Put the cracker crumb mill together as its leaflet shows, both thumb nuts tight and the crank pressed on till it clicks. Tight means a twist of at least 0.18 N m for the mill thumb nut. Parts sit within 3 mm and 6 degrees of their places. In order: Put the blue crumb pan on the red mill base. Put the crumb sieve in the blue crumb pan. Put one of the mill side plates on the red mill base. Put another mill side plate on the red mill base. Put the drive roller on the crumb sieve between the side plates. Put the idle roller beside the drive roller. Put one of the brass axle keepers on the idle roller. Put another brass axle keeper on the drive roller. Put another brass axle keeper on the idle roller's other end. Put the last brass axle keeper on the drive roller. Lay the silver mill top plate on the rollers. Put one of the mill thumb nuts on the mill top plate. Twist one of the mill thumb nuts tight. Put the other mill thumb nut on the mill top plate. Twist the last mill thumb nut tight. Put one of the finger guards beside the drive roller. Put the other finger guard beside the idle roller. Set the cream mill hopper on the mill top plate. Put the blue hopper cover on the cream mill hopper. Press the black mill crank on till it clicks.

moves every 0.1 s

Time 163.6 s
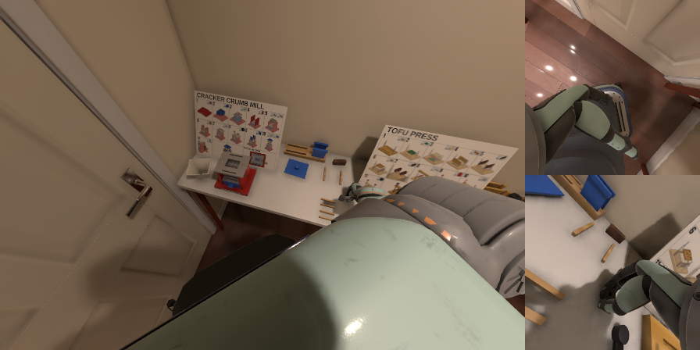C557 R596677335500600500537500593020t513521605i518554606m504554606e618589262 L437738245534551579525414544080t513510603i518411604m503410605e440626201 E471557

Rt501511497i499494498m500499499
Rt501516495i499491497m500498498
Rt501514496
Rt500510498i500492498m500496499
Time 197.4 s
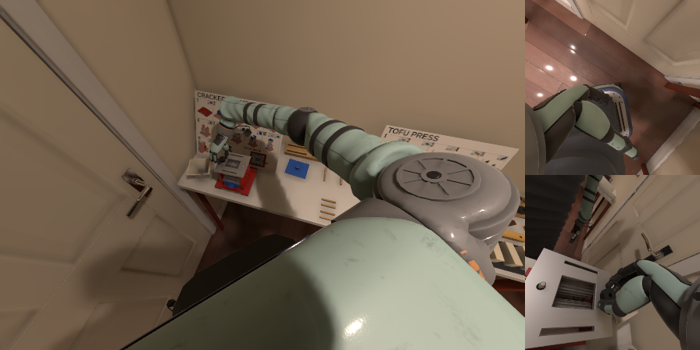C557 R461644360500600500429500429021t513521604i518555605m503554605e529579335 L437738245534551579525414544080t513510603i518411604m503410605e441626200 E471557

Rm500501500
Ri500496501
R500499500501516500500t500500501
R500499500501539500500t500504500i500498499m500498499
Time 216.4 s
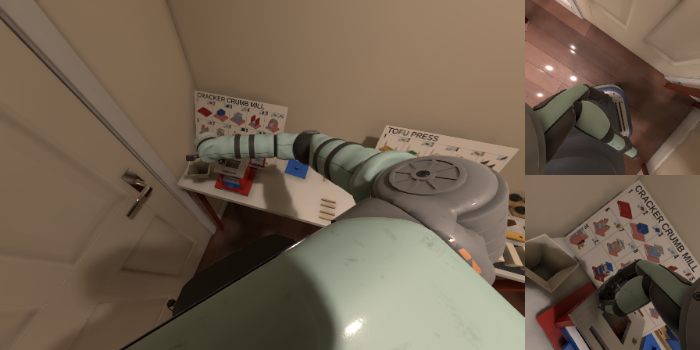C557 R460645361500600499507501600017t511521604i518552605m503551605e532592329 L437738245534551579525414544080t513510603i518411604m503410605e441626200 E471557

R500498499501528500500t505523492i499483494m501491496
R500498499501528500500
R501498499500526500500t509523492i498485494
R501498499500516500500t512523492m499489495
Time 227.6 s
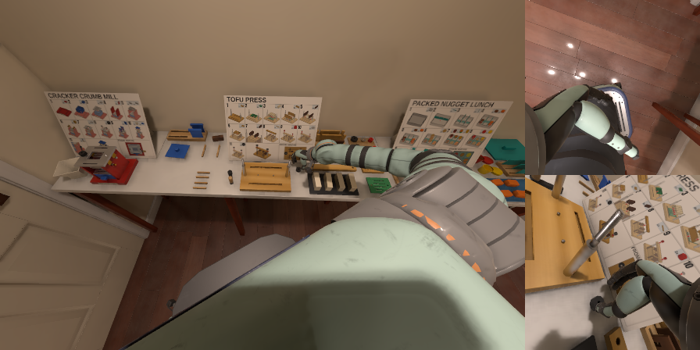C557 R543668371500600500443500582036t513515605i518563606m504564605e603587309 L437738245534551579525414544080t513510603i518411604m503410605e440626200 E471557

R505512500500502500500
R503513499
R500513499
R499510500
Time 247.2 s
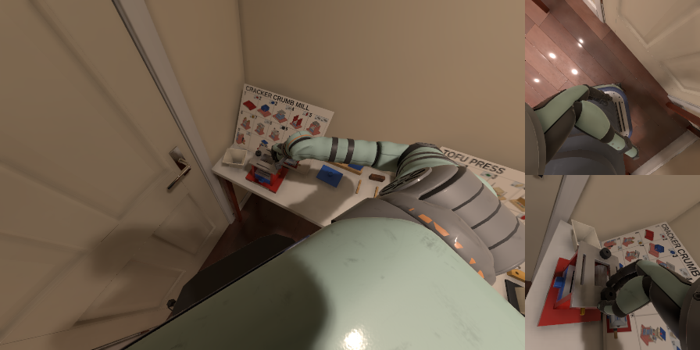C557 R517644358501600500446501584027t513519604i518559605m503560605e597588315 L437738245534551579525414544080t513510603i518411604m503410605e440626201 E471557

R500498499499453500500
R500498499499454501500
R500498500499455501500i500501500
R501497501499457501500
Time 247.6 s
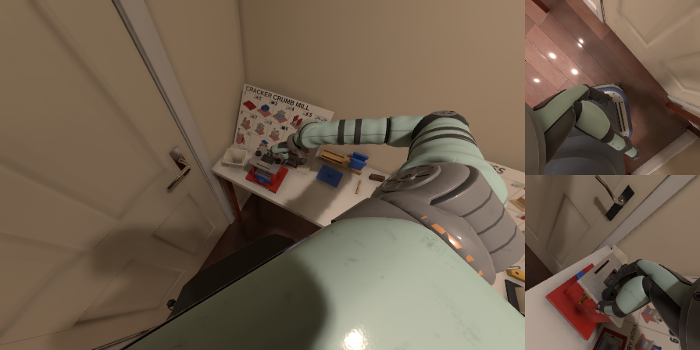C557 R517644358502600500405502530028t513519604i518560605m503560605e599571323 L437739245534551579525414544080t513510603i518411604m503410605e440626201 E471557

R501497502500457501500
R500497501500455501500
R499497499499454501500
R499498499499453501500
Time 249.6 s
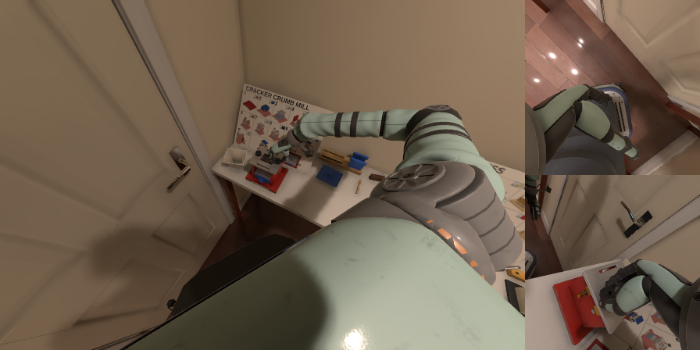C557 R517644359503600500400503505017t512524604i518554605m503553605e596570326 L437738245534551579525414544080t513510603i518411604m503410605e440626201 E471557

R498498497500543502500e513503488
R497499497500543502500e511531478
R498499499500548500500e504547474
R499498500501553500500
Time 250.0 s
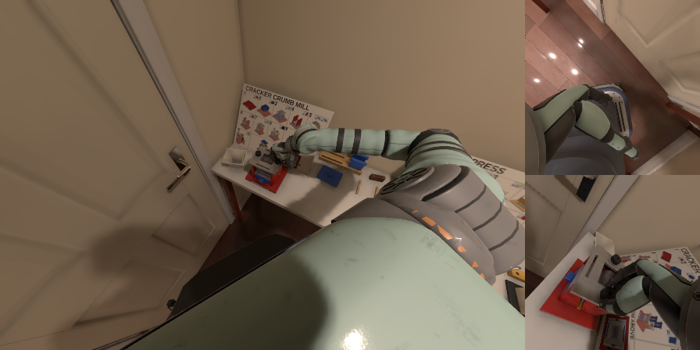C557 R517644358501600497433503574017t511523604i518554605m503553605e599579318 L437738245534551579525414545080t513510603i518411604m503410605e440626201 E471557

R499498500502555500500
R498498500502555500500
R498498500501555499500
R499498500501546499500
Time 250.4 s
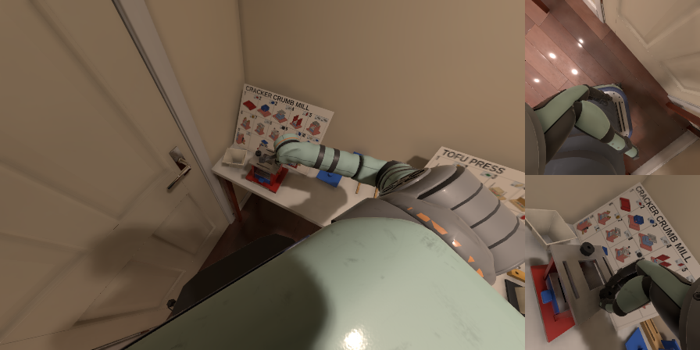C557 R517644359499600498508502600017t512523604i518554605m503553605e588600311 L437739245534551579525414544080t513510603i518411604m503410605e441626201 E471557

R499498499501524499500
R499498499501507499500
hold
Rt504516495
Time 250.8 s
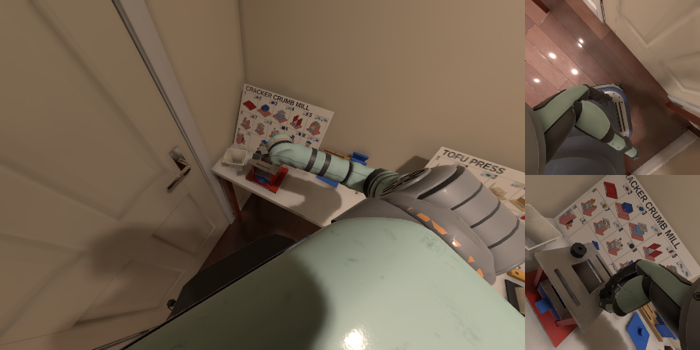C557 R517644359499600499521501598017t512523604i518554605m503553605e582606309 L437739245534551579525414544080t513510603i518411604m503410605e441626201 E471557

Rt503510498i499494498m501497499
Rt500502500i500499500m500499500
R499498499500501500500t499499500i500501500m500501500
Rt499499500i500501500m500501500
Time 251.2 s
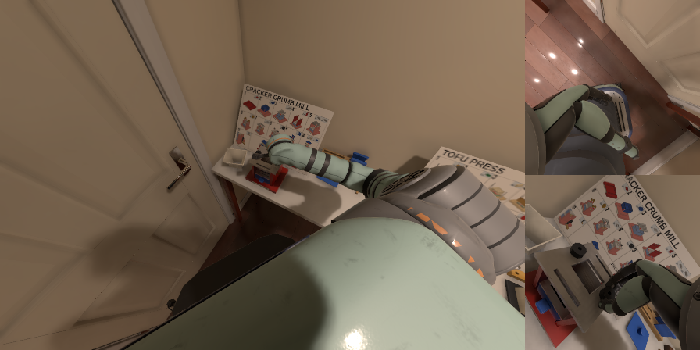C557 R517644359500600499522501598020t512522604i518556605m503554605e582607309 L437739245534551579525414544080t513510603i518411604m503410605e441626201 E471557

R500499499500493500500t500498500i500502500m500502500
R500499499500474500500t500497500i500502500m500503500
R500498499500459500500t500496500i500503500m500504500
R500498499500453500500t500498500
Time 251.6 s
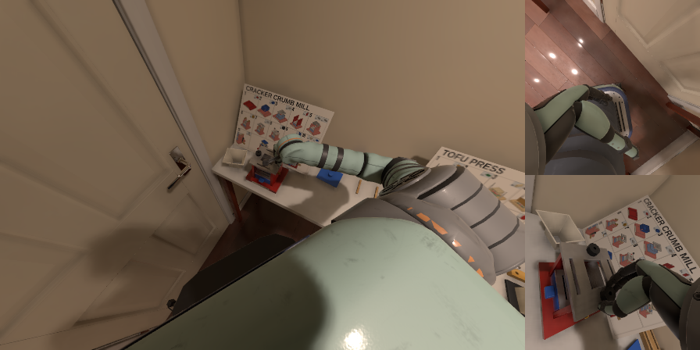C557 R517644358501600499478501598026t512519604i518558605m503558605e591598312 L437739245534551579525414544080t513510603i518411604m503410605e441626201 E471557

R500498499500452501500
R500498499499453501500m500502500
R500498499499453501500t501500500
R500499499499453501500i500501500
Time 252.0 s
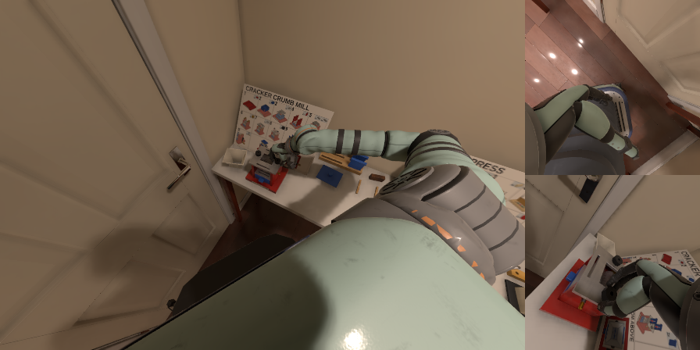C557 R517644358502600499419502558028t512519604i518559605m503560606e600580318 L437738245534551579525414544080t513510603i518411604m503410605e440626201 E471557

R501498500499455501500
R501497502500456500500m501500500
R501497502500456501500
R499497500499454501500
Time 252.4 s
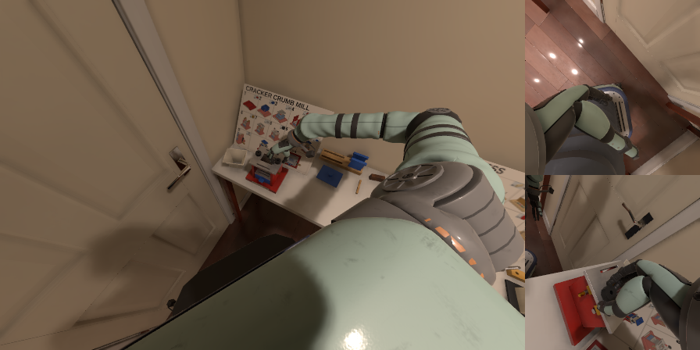C557 R518644358502600501400502494029t513519604i518560605m504560606e597571325 L437739245534551579525414544080t513510603i518411604m503410605e441626201 E471557

R499497499499453501500
R499498499499453500500
R499498499499453500500t500503500i500496500m500496500
R499498499499452500500t500504500i500494500m500494500
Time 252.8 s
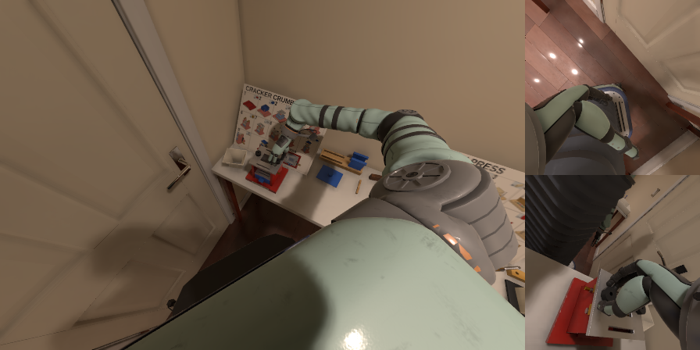C557 R518644358500600501423501436028t513519604i518560605m504559606e585576330 L437739245534551579525414545080t513510603i518411604m503410605e440626201 E471557

R499498499500457500500t500504500
R499498499500475499500t500504501i500494500m500494500
Rt500501501i500494500m500499500
Rt500502499i500497499m500498499
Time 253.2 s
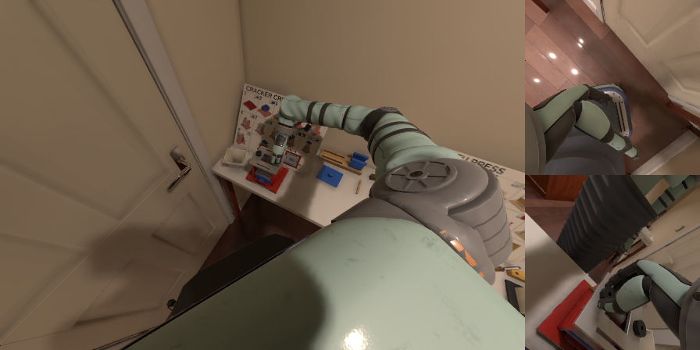C557 R518644358500600500454500411020t513522605i518554606m504554606e576577334 L437739245534551579525414544080t513510603i518411604m503410605e441626201 E471557

Rt500509497i499494498m500497498
Rt501515495i499492496m500495497
R500498500500505500500t500511497i499494498m500496499
R499498499500525500500t500511497i500493498m500495499
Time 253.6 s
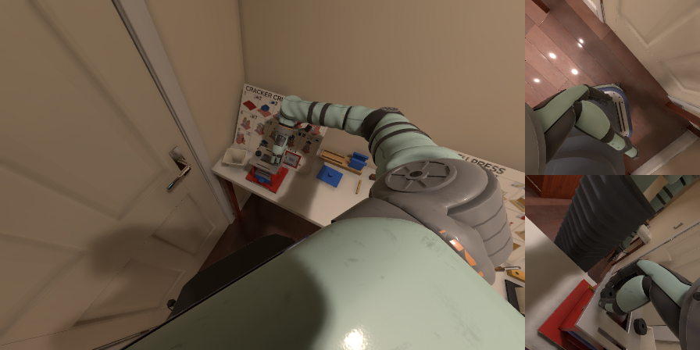C557 R518644358501600500446501416018t513524604i518553605m504554605e577577334 L437739245534551579525414545080t513510603i518411604m503410605e441626201 E471557

R499498498500544500500
R500498498500552500500t501512497i500491498m500494498
R500498499501554500500t501514496i499491497e536487483
R500499500501554500500t502516495i499490496m500493497
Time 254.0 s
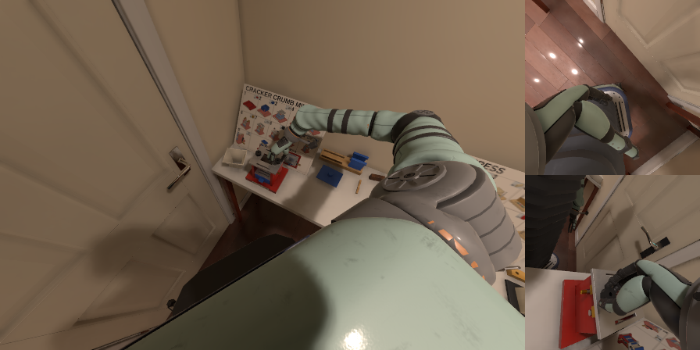C557 R517644358502600500402502478017t513523604i518552605m503554606e591574328 L437738245534551579525414544080t513510603i518411604m503410605e440626201 E471557

R500499500501553500500
R499498500500549501500i499490497
R498499499500544502500e513512484
R498499498500545501500e510539474
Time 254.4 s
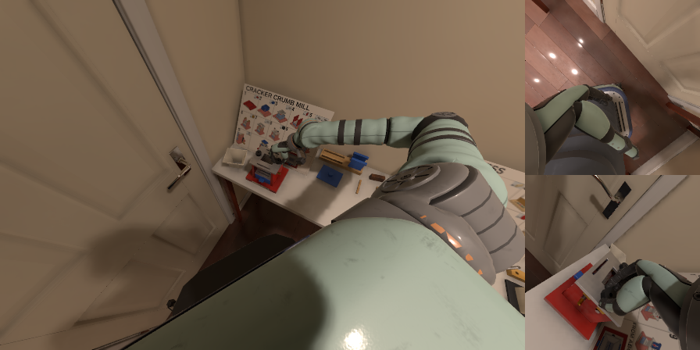C557 R517644358502600498413502548016t512523604i518552605m503553605e599572322 L437739245534551579525414544080t513510603i518411604m503410605e441626201 E471557

R500498499501550500500
R500498500502554500500
R499498500502555500500
R499498500501555500500
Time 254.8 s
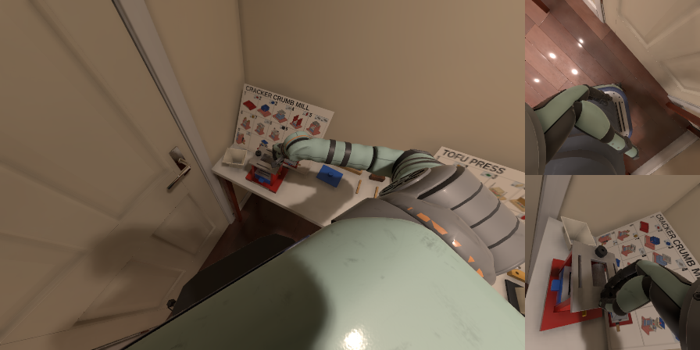C557 R517644359500600498475502597017t513524604i518552605m503554605e595592314 L437738245534551579525414544080t513510603i518411604m503410605e440626201 E471557

R499498500501554499500t501515496i499491497e455552484
R500498500501540499500t501507498i500496498m500497499
R500498499501518499500t501500500i501500500m500501500
Rt500499500i500501500
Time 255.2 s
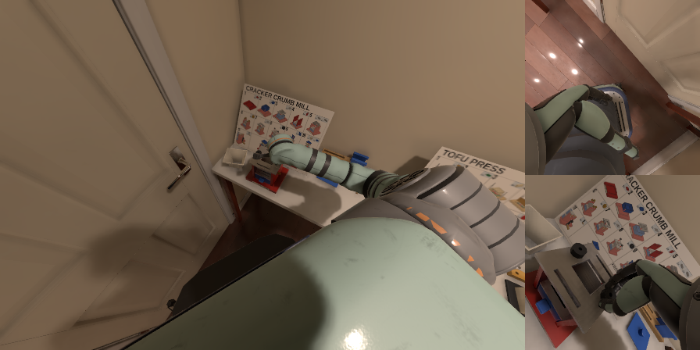C557 R517644359499600499521501598019t512522604i518553605m503555606e582607308 L437739245534551579525414544080t513510603i518411604m503410605e441626201 E471557

Rt500499500i500502500m500502500
R500498499500488499500t500498500i499502500m500502500
R500499499500469500500t500497500i500503500m500503500
R500499498500456500500t500496500i500504500m500503500
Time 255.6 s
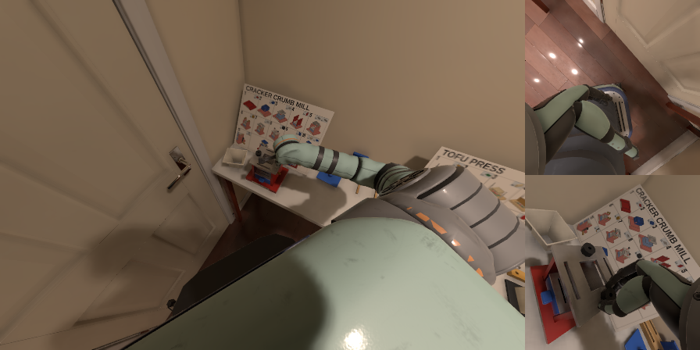C557 R517644359500600499490501600024t512520604i518556605m503558606e588602310 L437738245534551579525414544080t513510603i518411604m503410605e441626201 E471557

R501498498500452500500t500498500i500505500m500503500
R501498499499452501500
R500498499499453501500
R499498499499452501500
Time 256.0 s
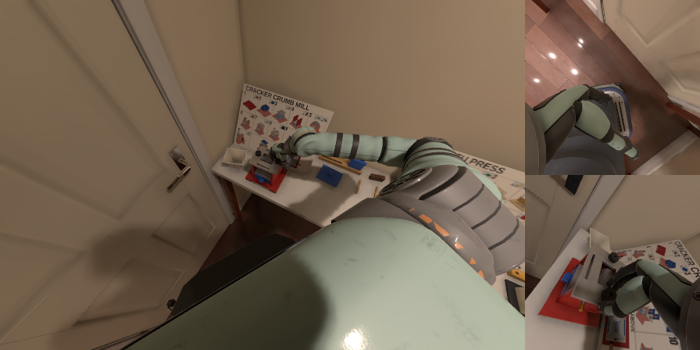C557 R517644358501600499433501575029t512518604i518560605m503560606e599584316 L437738245534551579525414544080t513510603i518411604m503410605e440626201 E471557

R500498499499452501500m501500500
R501497501500454501500
R501497502500455501500
R500497501499455501500
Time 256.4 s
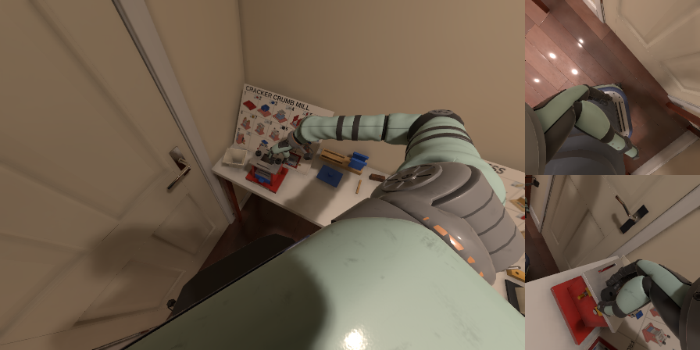C557 R518644358502600500400502505029t512518604i518560605m504560606e598571324 L437738245534551579525414544080t513510603i518411604m503410605e440626201 E471557

R500497500499454501500
R499497499499452501500
R499498499499452500500
R499498500500453500500t500505500i500494500m500494500
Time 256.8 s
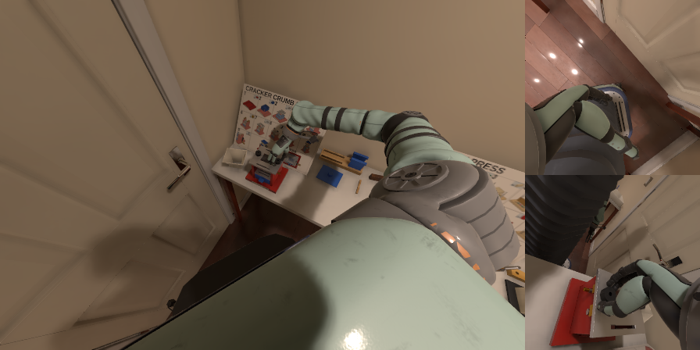C557 R518644358501600500422501437029t512518604i518560605m504560606e587576329 L437738245534551579525414545080t513510603i518411604m503410605e440626201 E471557

R499498500500453500500
R499497500500463500500i500494500m500494500
R499497499500483499500t500499500i500494500m500494500
R500498498500496499500i500499500m500496500
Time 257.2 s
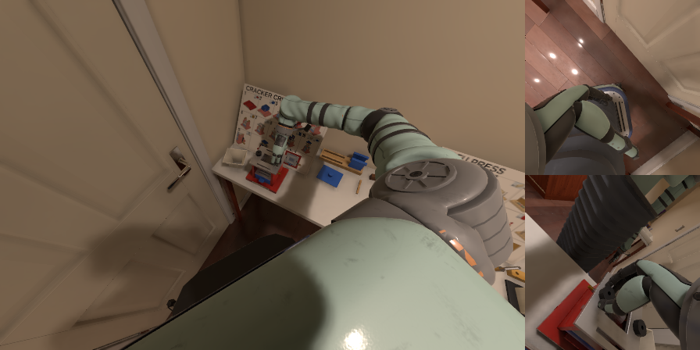C557 R518644358500600500454501411020t513521605i518555606m504553606e577578334 L437739245534551579525414545080t513510603i518411604m503410605e441626201 E471557

Rt500506499i500495499m500498499
Rt501514497i499493497m500498498
hold
R500498499500512500500t501513497i499492498m500496499
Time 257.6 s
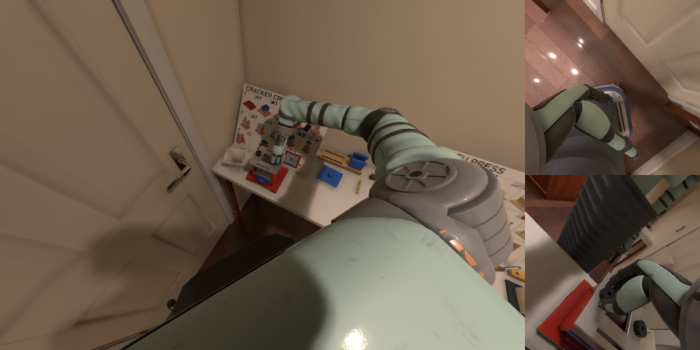C557 R518644358500600500452501412018t512523604i517554605m504553605e576578334 L437738245534551579525414545080t513510603i518411604m503410605e441626201 E471557

R500498499500534500500i500491498m500496499
R499498498500549500500t502513496i500490497m500495498
R500498498500553500500t503514496i500489497m500494498
R500499499501554501500t503517495i499489496e534487483
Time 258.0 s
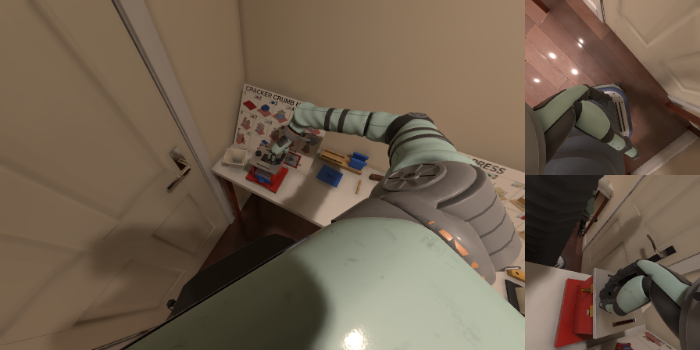C557 R517644358502600500406502466017t511523604i518553606m503552606e589576328 L437738245534551579525414544080t513510603i518411604m503410605e440626201 E471557

R500499499501554500500t504517495
R500499499500551500500
R499499498500546501500i499488496m500494497e516497488
R499499497500544501500e512520481
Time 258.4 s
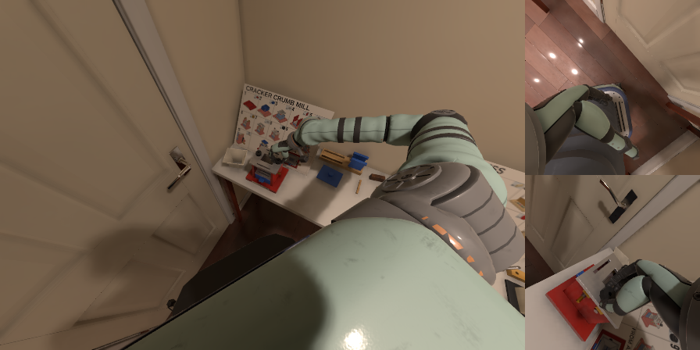C557 R517644359502600499405502532017t511524604i518554605m503552606e599571323 L437738245534551579525414544080t513510603i518411604m503410605e441626201 E471557

R499499497501548501500
R499498499502552501500
R499498499502554500500
R498498499501555500500
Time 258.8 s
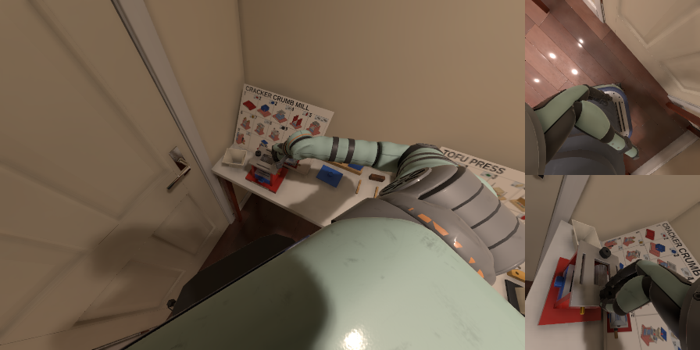C557 R517644359500600498463502593017t511524604i517554605m503552605e597588315 L437739245534551579525414544080t513510603i518411604m503410605e440626201 E471557

R498498500501555500500
R499498500501550499500
R499498499501531499500
R499498499501511499500
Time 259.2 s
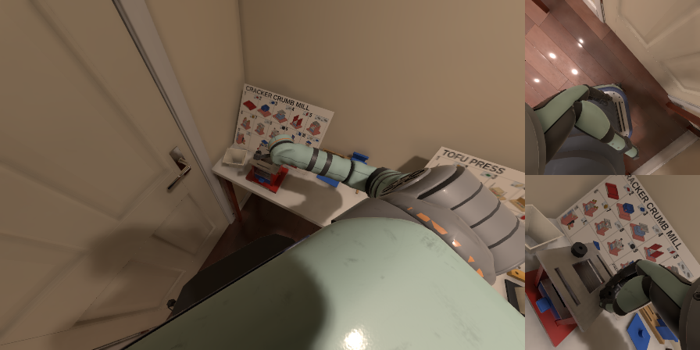C557 R517644359499600499521501598017t511524604i517554605m503552605e583605309 L437739245534551579525414544080t513510603i518411604m503410605e441626201 E471557

R499498499
hold
Rt504512497i500491498m501496499
Rt501504499i500497499m500499499
Rt500499500i500501500m500501500
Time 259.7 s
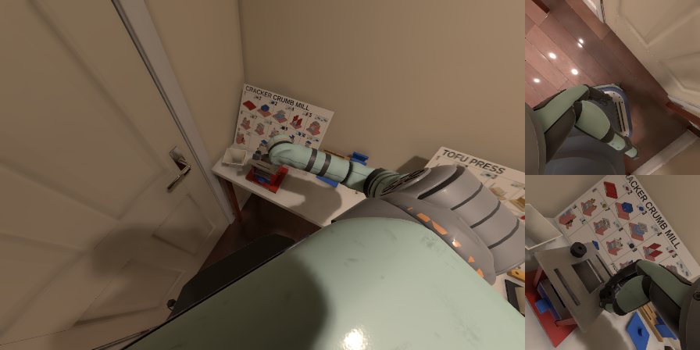C557 R517644359499600499521501598018t512523604i518554606m503553606e582606309 L437739245534551579525414544080t513510603i518411604m503410605e440626201 E471557

R499498499500501500500t500499500m500501500
R499498499500497500500t500498500i500501500m500501500
R499499499500480500500t500498500i500502500m500502500
R500499499500463500500t500495500i500505500m500506500
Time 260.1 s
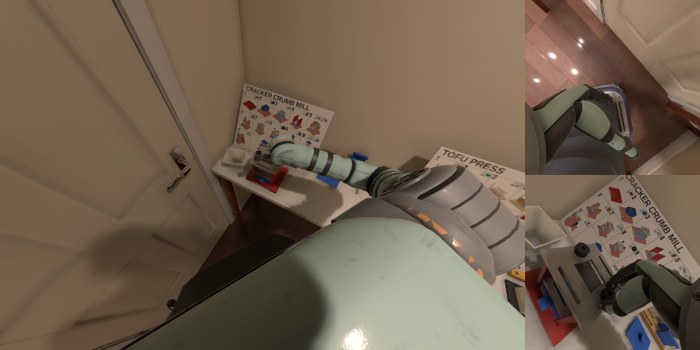C557 R517644359500600499508501600022t511521604i518557606m503555606e586603311 L437739245534551579525414544080t513510603i518411604m503410605e441626201 E471557

R501498499500455500500t501497500i500504499m500507499
R500498499500452500500m501505499
R500498498499452501500m501501500
R500498498499453501500t501500500
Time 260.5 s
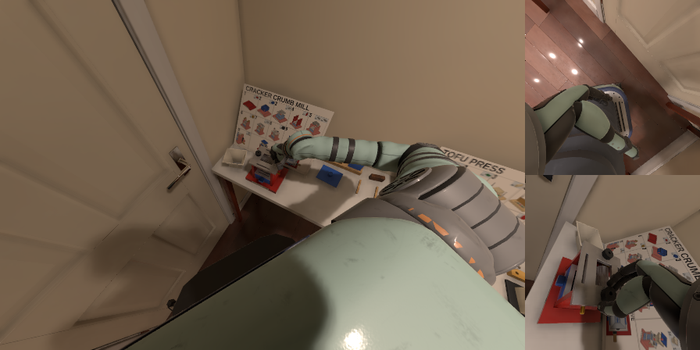C557 R517644358501600500441501581030t512518604i518561605m503561605e598585316 L437739245534551579525414544080t513510603i518411604m503410605e440626201 E471557

R500499499499454501500
R501499500499454501500i500499500
R501498501499455500500
R501497502500456500500
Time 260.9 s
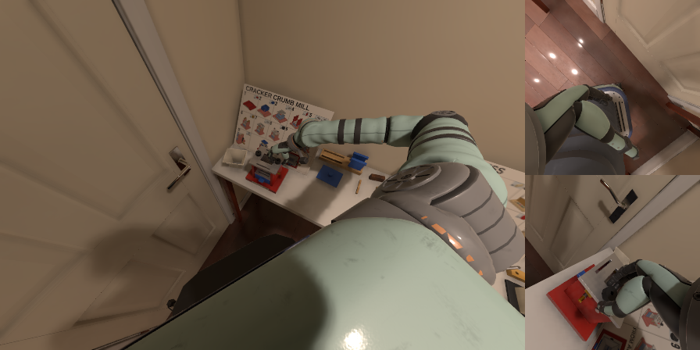C557 R517645358502600500403502524029t513518604i518560605m504560605e598570324 L437739245534551579525414544080t513510603i518411604m503410605e440626201 E471557

R500497501499455501500
R499497499499454501500
R499497498499453501500
R499498499499452500500t500501500m500498500
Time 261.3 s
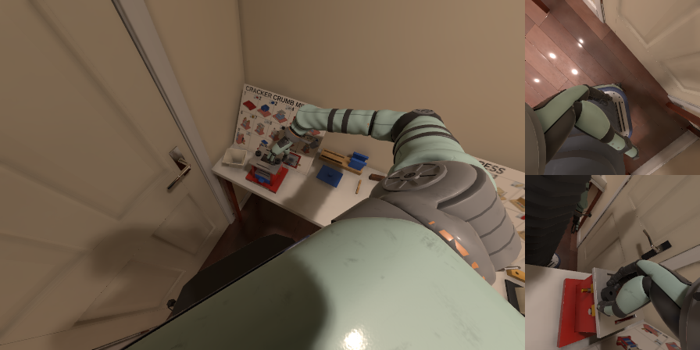C557 R518644358501600501410501456029t513518604i518560605m504560605e590575328 L437739245534551579525414544080t513510603i518411604m503410605e440626201 E471557

R499498500499452500500t500504500i500497500m500495500
R499498499499454499500m500495500
R499498499500469499500t500504500i500496500m500495500
Rt500504500i500497500m500495499
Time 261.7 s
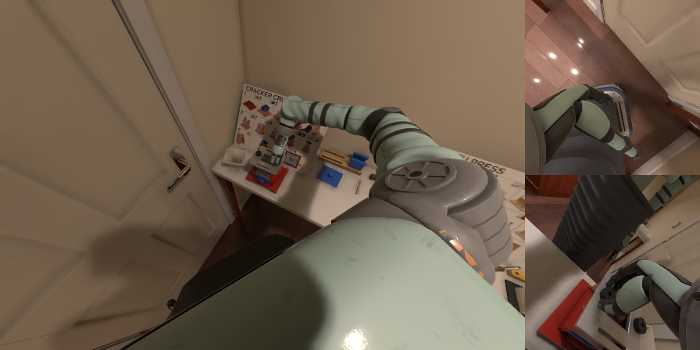C557 R518644358500600500453500412022t513522604i518557605m504556606e577577334 L437739245534551579525414545080t513510603i518411604m503410605e441626201 E471557

Rt500499500i500496500m500499499
hold
Ri500496500
R500499499500501500500t500505499i500499500m500498500
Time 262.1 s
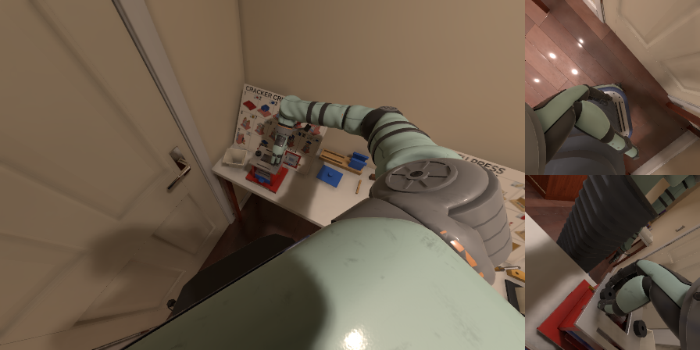C557 R518644358500600500454501411021t513521604i518554605m504555605e576577335 L437739245534551579525414544080t513510603i518411604m503410605e440626201 E471557

R499499499500518500500t501510498i500496499m500497500
R499499499500540500500
R500498499500551500500t501510498i499495498m500497499
R501498498500553500500t501511497i499495498m500496498e537489482
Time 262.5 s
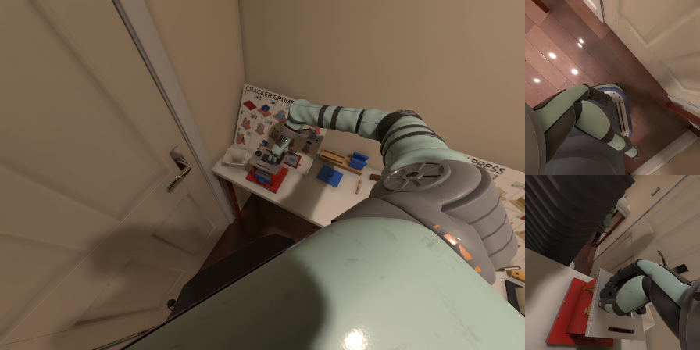C557 R517644358501600500417501445018t513523604i518554605m503554605e587576329 L437739245534551579525414544080t513510603i518411604m503410605e441626201 E471557

R500499499501553500500t501512497i499493498m500495498
R500499500501553500500t502513497i500492498
R500499499501550501500t502514496i500490497m500493498
R499499498500544501500t501513496e513502489
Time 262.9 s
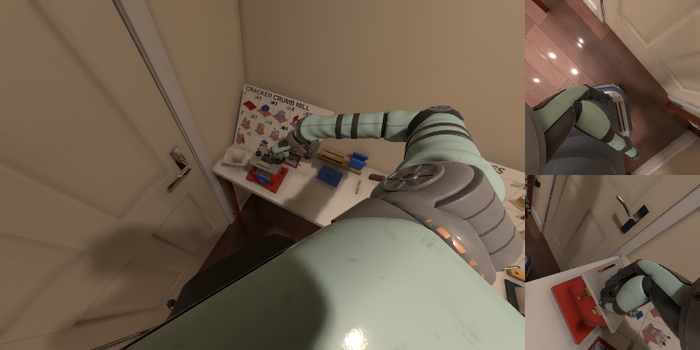C557 R517644359502600500402502521017t513525604i518554605m503555605e598569325 L437739245534551579525414544080t513510603i518411604m503410605e441626202 E471557

R498499498500542501500e510530479
R499499499501547501500m501493497e505545474
R500498500501553500500
R500498500501555500500
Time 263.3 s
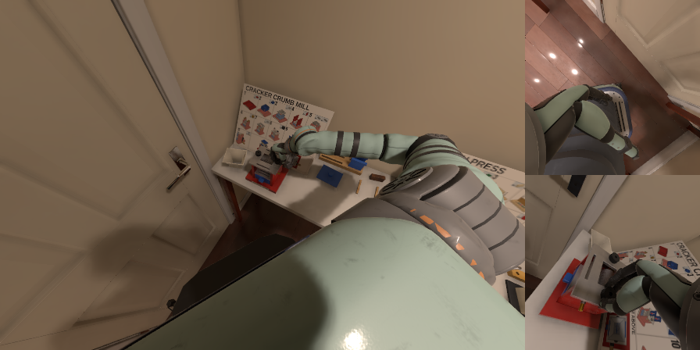C557 R517644358501600498440502580017t512524604i518553605m503554605e599584316 L437738245534551579525414545080t513510603i518411604m503410605e440626200 E471557

R500498501502555500500
R500498501501554499500
R500498500501547499500t502509498i499495499m500496499
R499498500501527498500t500502500i500499500m500499500
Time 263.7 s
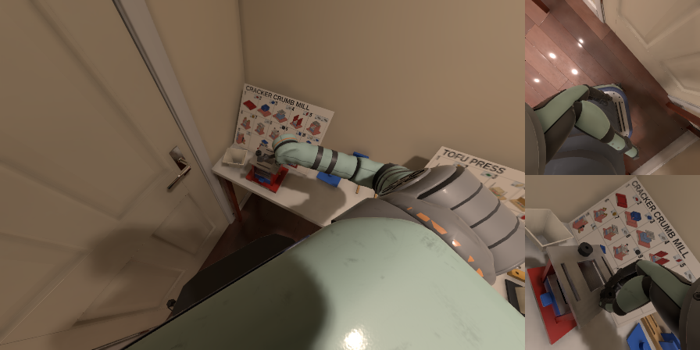C557 R517644359498600499514502599017t512524604i518553605m504554605e585604310 L437738245534551579525414544080t513510603i518411604m503410605e441626201 E471557

R500498499501509498500t500499500i500501500m500501500
R500498499t500499500i500502500m500502500
R500499499500494500500t500499500i500502500m500502500
R500499499500476500500t500498500i500502500m500503500
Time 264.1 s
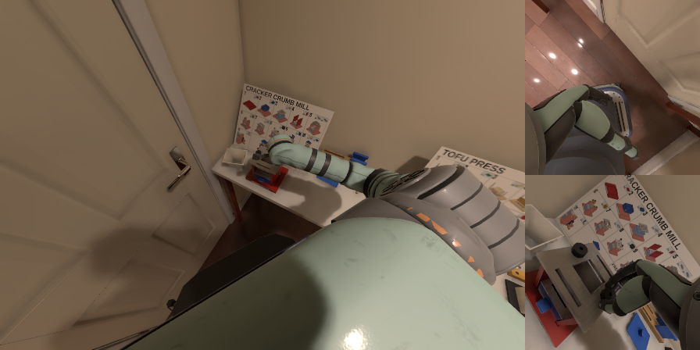C557 R517644359499600499520501598021t512522604i519555605m503556605e583606309 L437738245534551579525414544080t513510603i518411604m503410605e441626201 E471557

R500498499500460500500t500497500i500503500
R501498499500454500500
R501499499500453500500m500502500
R500499499499453501500i500502500
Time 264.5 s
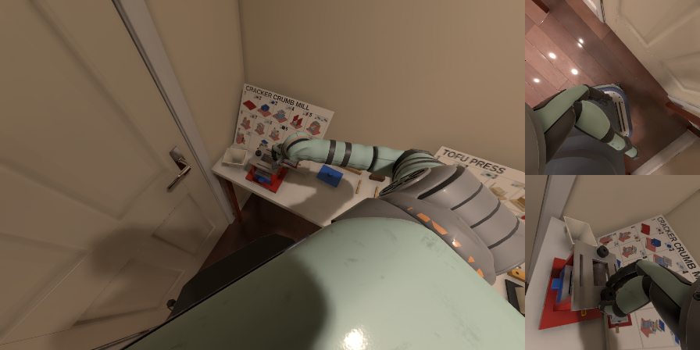C557 R517644358501600500454501589027t512519604i519558605m503559605e597589314 L437738245534551579525414544080t513510603i518411604m503410605e440626201 E471557

R499498499499452501500t501500500
R500498499499453501500i499502500
R501497500499455501500
R501497501500456501500
